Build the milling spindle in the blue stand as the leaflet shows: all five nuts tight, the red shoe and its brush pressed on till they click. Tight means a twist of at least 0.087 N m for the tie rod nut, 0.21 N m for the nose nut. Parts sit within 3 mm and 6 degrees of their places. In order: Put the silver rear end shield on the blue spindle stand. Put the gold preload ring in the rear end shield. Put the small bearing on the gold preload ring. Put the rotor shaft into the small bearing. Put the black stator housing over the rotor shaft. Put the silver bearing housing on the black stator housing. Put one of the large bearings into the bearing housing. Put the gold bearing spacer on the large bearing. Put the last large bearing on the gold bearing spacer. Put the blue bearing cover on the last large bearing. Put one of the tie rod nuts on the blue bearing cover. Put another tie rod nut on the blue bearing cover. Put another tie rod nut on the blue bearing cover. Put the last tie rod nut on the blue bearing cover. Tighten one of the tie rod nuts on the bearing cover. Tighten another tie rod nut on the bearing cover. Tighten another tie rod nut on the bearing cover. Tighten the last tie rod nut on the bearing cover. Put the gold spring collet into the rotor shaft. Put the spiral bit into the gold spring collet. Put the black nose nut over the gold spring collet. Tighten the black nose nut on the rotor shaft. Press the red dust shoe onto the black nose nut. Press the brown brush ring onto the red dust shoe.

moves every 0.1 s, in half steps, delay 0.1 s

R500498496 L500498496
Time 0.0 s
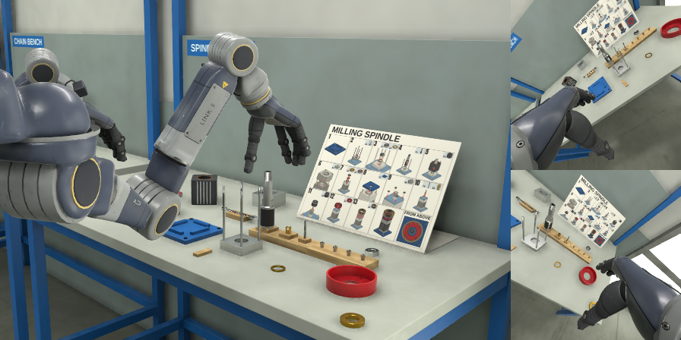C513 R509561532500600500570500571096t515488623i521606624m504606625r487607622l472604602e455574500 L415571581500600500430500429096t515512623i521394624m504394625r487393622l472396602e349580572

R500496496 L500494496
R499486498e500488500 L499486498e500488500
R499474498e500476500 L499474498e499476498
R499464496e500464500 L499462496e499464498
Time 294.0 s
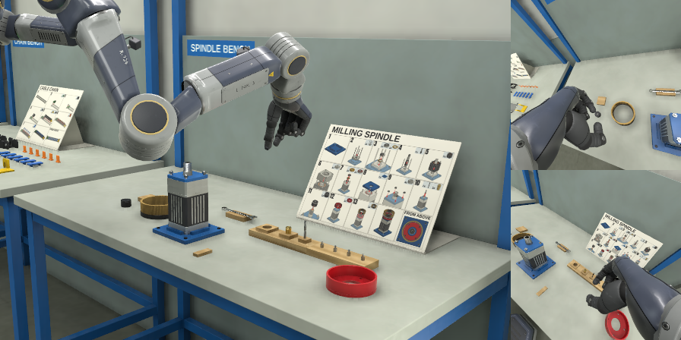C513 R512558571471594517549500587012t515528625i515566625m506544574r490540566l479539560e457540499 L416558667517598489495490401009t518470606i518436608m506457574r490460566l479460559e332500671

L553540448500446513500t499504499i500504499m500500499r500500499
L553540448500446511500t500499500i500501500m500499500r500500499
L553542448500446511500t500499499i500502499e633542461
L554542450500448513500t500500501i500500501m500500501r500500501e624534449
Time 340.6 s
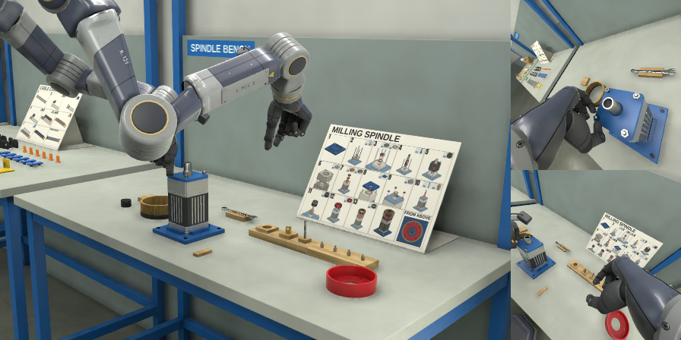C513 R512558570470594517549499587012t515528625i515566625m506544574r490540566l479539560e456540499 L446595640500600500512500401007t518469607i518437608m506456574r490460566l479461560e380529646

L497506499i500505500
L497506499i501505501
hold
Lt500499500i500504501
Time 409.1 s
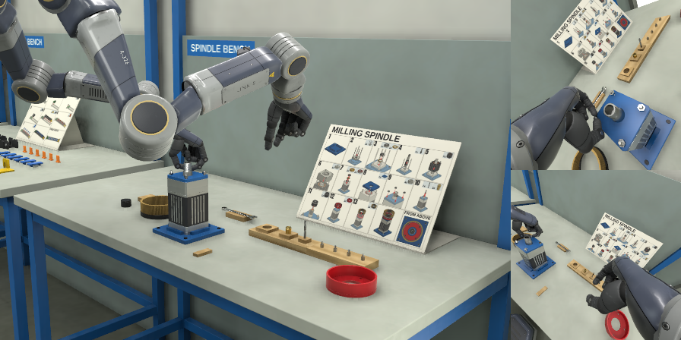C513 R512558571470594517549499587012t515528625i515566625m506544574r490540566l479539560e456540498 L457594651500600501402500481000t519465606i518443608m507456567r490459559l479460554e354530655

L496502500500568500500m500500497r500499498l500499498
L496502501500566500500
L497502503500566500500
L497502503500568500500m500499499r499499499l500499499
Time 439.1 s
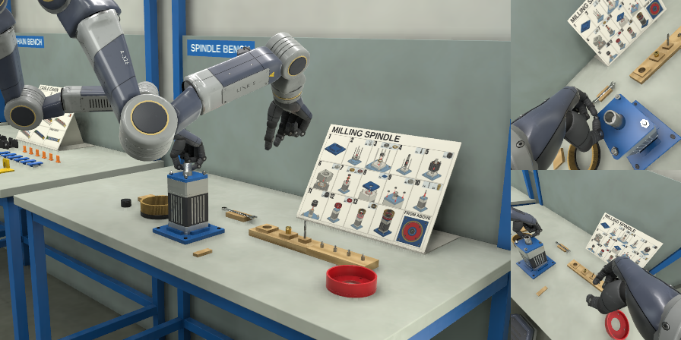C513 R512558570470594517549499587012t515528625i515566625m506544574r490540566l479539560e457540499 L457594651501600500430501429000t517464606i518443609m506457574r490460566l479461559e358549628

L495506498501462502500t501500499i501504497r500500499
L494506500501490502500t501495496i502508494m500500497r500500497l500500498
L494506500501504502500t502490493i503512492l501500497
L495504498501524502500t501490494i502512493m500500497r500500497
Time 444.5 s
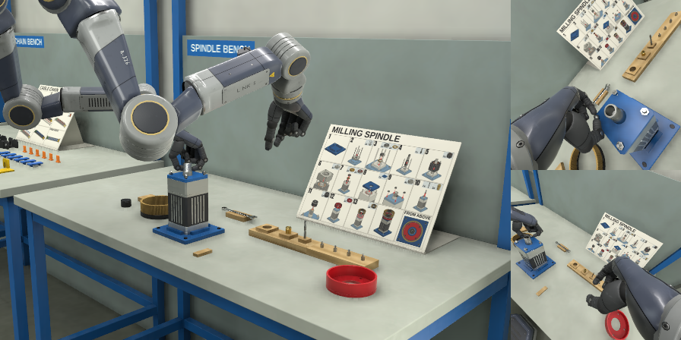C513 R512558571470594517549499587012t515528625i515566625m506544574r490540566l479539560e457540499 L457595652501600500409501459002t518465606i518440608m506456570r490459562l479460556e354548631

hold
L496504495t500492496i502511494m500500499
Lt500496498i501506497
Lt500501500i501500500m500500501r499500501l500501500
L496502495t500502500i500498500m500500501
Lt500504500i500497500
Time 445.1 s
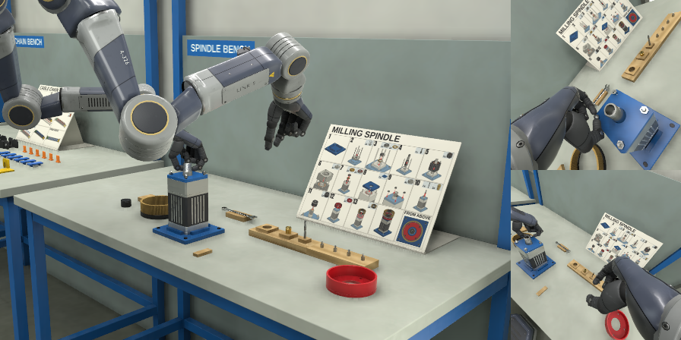C513 R512558570470594517549499587012t515528625i515566625m506544574r490540566l479539560e456540499 L457595652501600501409501459002t518465605i518439609m506456569r490459561l478460555e354548631

Lt500504502i499497500
Li500498500
Lt501503501
hold
L496498500
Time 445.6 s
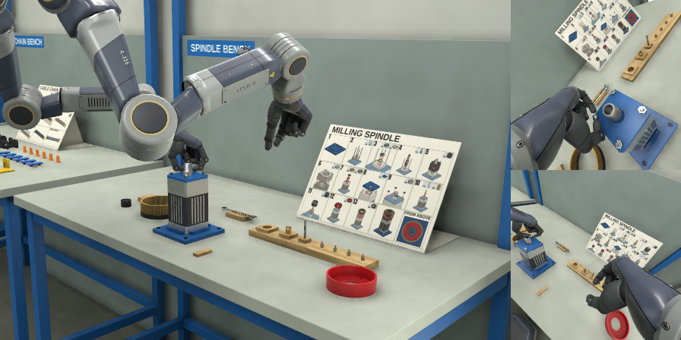C513 R512558570470594517549499587012t515528625i515566625m506544574r490540566l479539560e457540499 L457595652500600500408501460007t519468605i518436609m506456569r490459562l478461555e354548631

L497490499t500503501
L498488501
Lt499500500m500500502r500500502l500500502
Lt499499500i500500499m500500503
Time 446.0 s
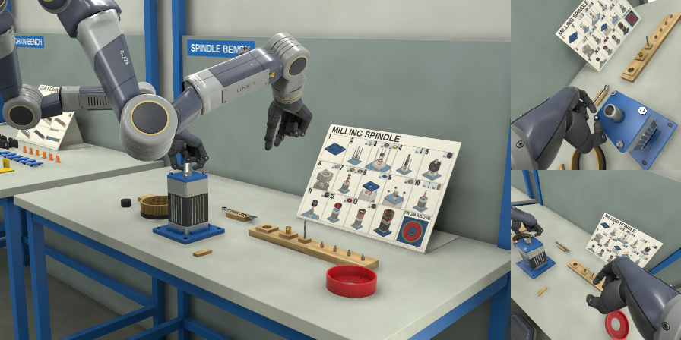C513 R512558570470594517549499587012t515528625i515566625m506544574r490540566l479539560e457540498 L457594652500600500408501460009t519470606i518436609m506456570r490459562l478461556e354548632

Lm500500504
Lr500500502l501500502
L497498499500522500500e498490522
L497498499500556500500i500501500m500500501r500501502l501500502
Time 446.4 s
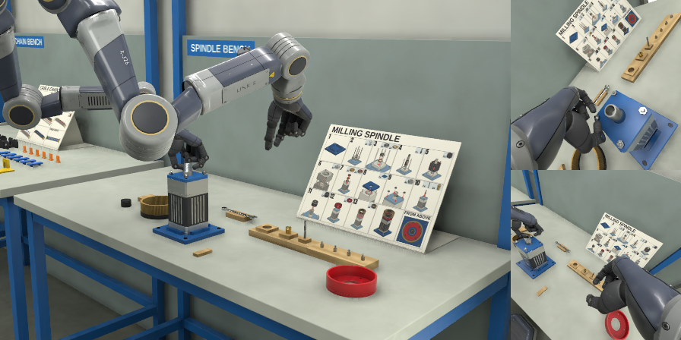C513 R512558570470594517549499587012t515528625i515566625m506544574r490540566l479539560e457540498 L457594651500600500408501462008t518469606i518436608m506456573r490459564l478461558e354548632

L497500503500576500500t500499500i500502499
L499500503500582500500t500495498i500506497m500500498r500501499l500500499
L499500503500562500500t500498499i500502499m499500500r501500500l501500500
L499500498499530498500t500495498i501505498m500500498r500500498l500500498
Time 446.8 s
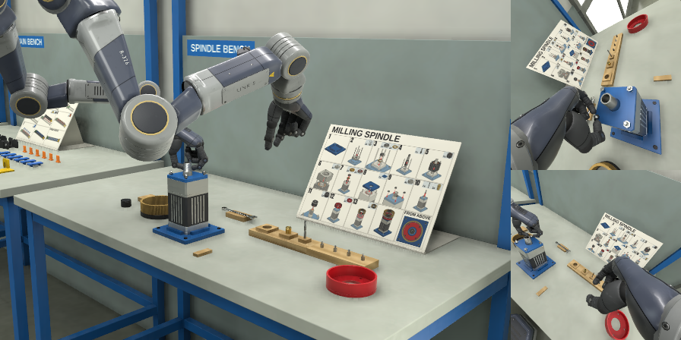C513 R512558571470594517549499587012t515528625i515566625m506544574r490540566l479539560e457540498 L457594652500600501402500518003t518466605i518440606m506457573r490460565l479461559e356541644

L499502496t500501501i500500501m500500501r500500501l500500501
L497504497t500497499i500503499m500500499r500500499l500500499
L496504500t500498502i500503502m500500502r500500502l500500501
L496504501
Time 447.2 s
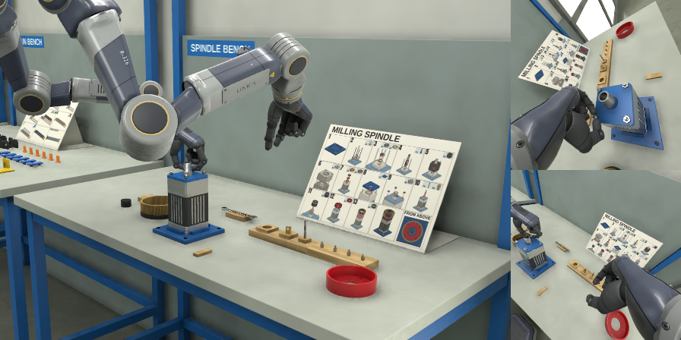C513 R512558570470594517549499587012t515528625i515566625m506544574r490540566l479539560e456540498 L457595651501600501402500522000t518464605i518442606m506457573r490460565l478461558e356541644

Lt500498501i500498501
L496504501t500497498i501503498r500500499
Lt500496497i501505497m500500497r500500497l501500498
Lt500499499i500503499
Lt500498499i500503499
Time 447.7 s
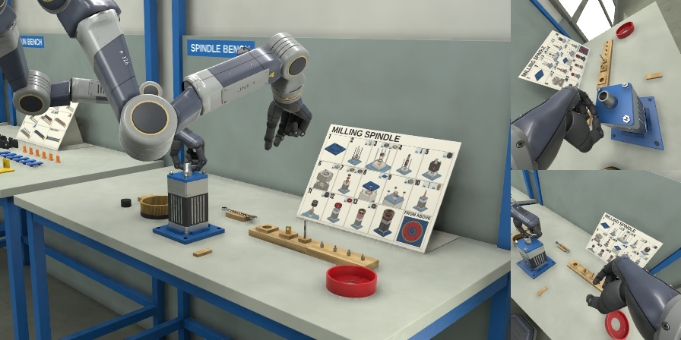C513 R512558570470594517549499587012t515528625i515566625m506544574r490540566l479539560e457540499 L457595652501600500402501522000t518463605i519442607m506457573r490460564l479461558e356541644

Lt500497499i500504499m500500498r500499499
Lt500496498r500499499l500500499
Lt501495498i501505499
L496502501501504502500t501494497i501506498m500500499r500500499l500499499
L496502501501512502500
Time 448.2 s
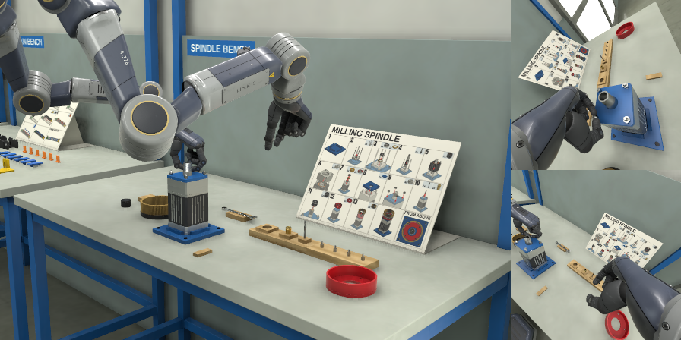C513 R512558570470594517549499587012t515528625i515566625m506544574r490540566l479539560e457540498 L457595652501600500402501522000t518464606i519443607m506457570r490459563l479461556e356541644

L496504500500518500500t500492497i501507497m500500499r500500499
L496504500500520500500
L496504500500520500500t500491495i501508496m500500499r500500499l500500499
L497504499500520500500
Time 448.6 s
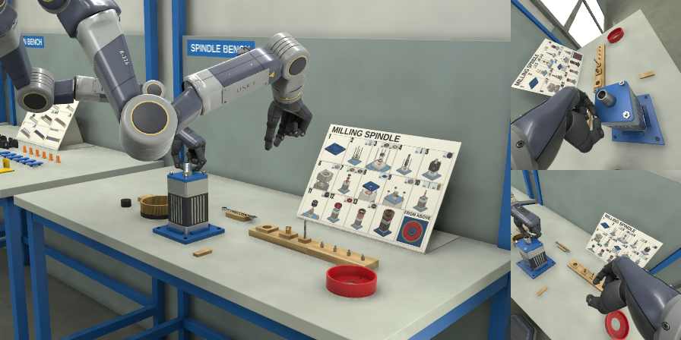C513 R512558570471594517549499587012t515528625i515566625m506544574r490540566l479539560e457540499 L457595652501600501407501536000t519464606i518443607m506457569r490459562l479460556e358538646

L497504499501520502500t500490494i502510495m500500499r500500498
L497504499501520502500
L496504500500516500500t500488493i502511494m500499499r500499499l500500499
hold
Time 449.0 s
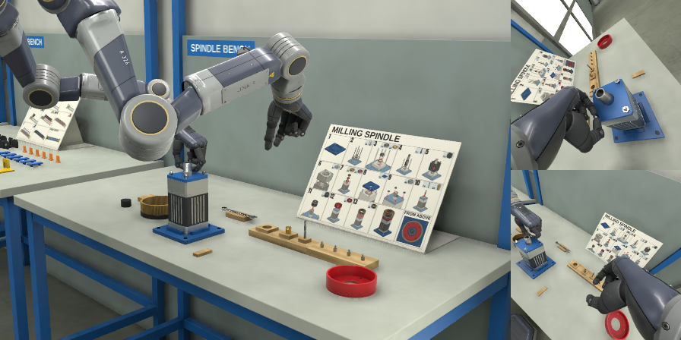C513 R512558570470594517549499587012t515528625i515566625m506544574r490540566l479539560e457540499 L457595652501600501412500547000t519464606i518443607m506457568r490459560l478460555e361537647

hold
Lt500487493i503512494m500500499r500500499
Lt500494497i501506497
L495504498t500501500i499500500m500500501r500501500
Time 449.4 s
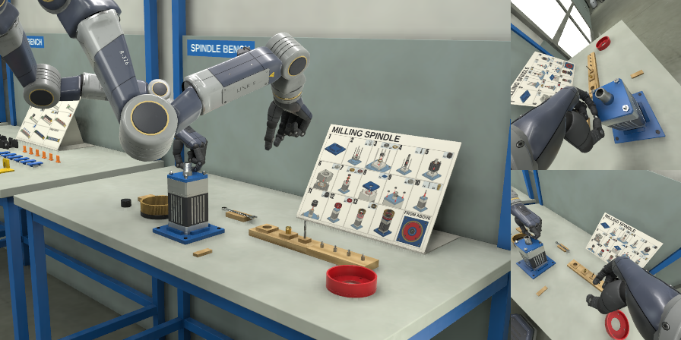C513 R512558570470594517549499587012t515528625i515566625m506544574r490540566l479539560e457540498 L457595652501600500413501549000t519464606i524443608m507456567r490458559l478460554e361536647

Lt501502500i495498500m500500501r500500501
Lt501503500i498497500
Lt500504500i499495500
Lt500504501
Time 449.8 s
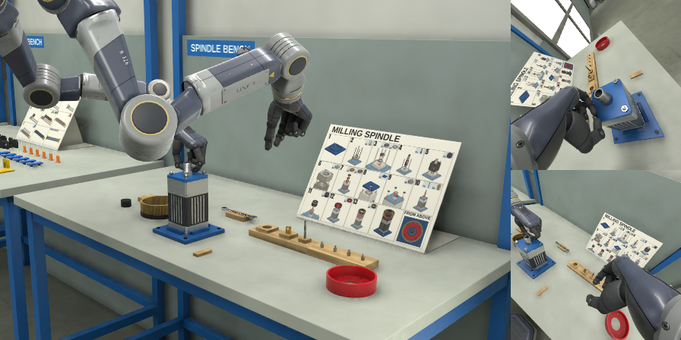C513 R512558570470594517549499587012t515528625i515566625m506544574r490540566l479539560e457540498 L457595651501600500413501549002t519466606i519442607m506456568r490459560l478460554e361537647

Li498496501
Lt500502500i498497501
L497496499t500502500
L497490499t500501500i499497502
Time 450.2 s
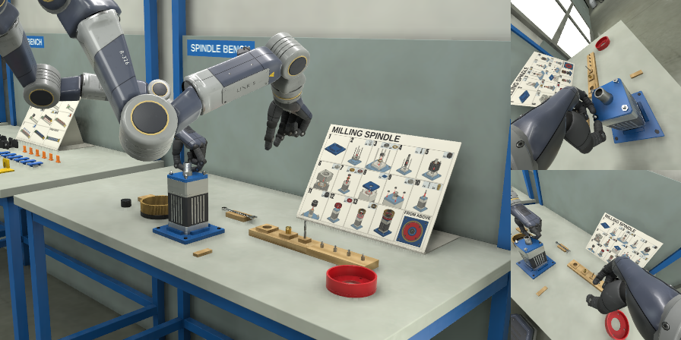C513 R512558570470594517549499587012t515528625i515566625m506544574r490540566l479539560e457540498 L457595652501600500413501549008t519469606i518437607m507456568r490459560l478460554e361536647

L497490499t500499500m500500501r500500501l500500501
Lt499500500i499500500m500501503r500500502l500500502
Li500501499m500501505r500502503
Lr500502503l500500502
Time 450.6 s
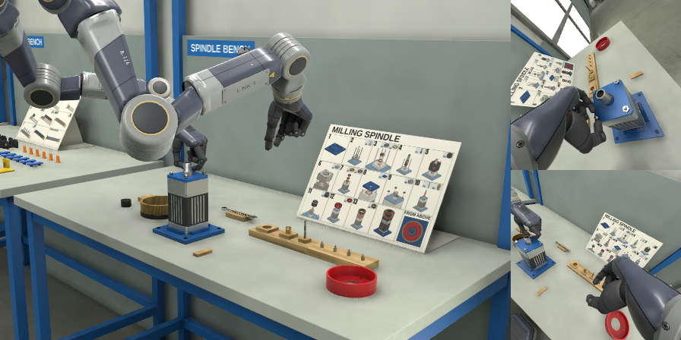C513 R512558570470594517549499587012t515528625i515566625m506544574r490540566l479539560e457540498 L457594652501600501413500549008t519469606i518436608m507457571r490459562l478460556e361536648

Lt499500500i500501500m500500504r500501504l501501504
L496498500500480500500t499499500i500502500l501501503
L496498501500448500500t500495498i501505498m500500499r500499500l501500501
L496500500500448500500t500498499i500502499m500499500r500499500l500500501e470520483
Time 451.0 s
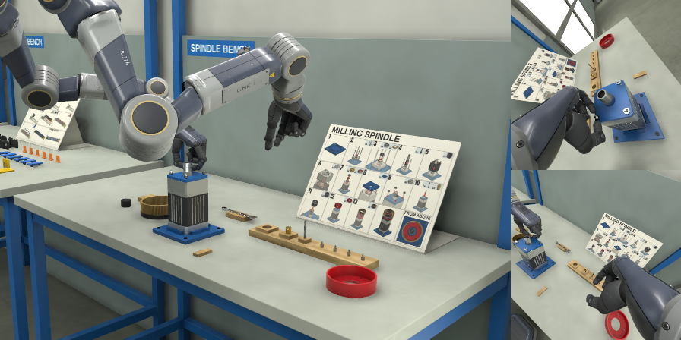C513 R512558571470594517549500587012t515528625i515566625m506544574r490540566l479539560e456540498 L457594652500600501405500532006t518468606i518438607m507457574r490460566l479461559e358539646

L495502498500474500500t501494498i501505498m500500498r500499498l500500499
Lt500501501i500500501m500500501r500500501l500500501
L498502501t500498500i500503500m500500499r500500499l500500499
L498502501t499499502i500503502m500500502r500500502l500500501
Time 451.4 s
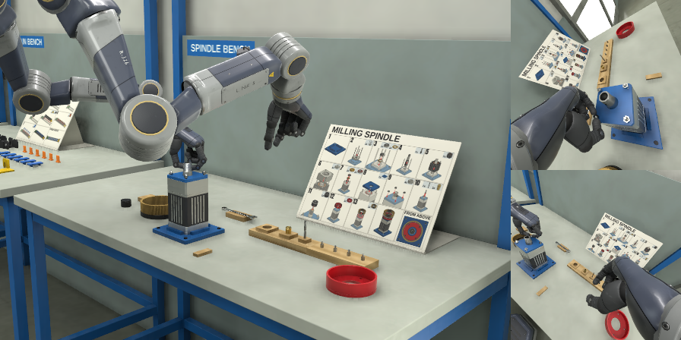C513 R512558570470594517549499587012t515528625i515566625m506544574r490540566l479539560e457540498 L457594652500600501402500521002t518466605i518441607m507457573r490460565l479461559e356540645

Lt499497501
Lt500497501i500499501
Lt500497500
Lt501498498i501505497m500500499r500500499
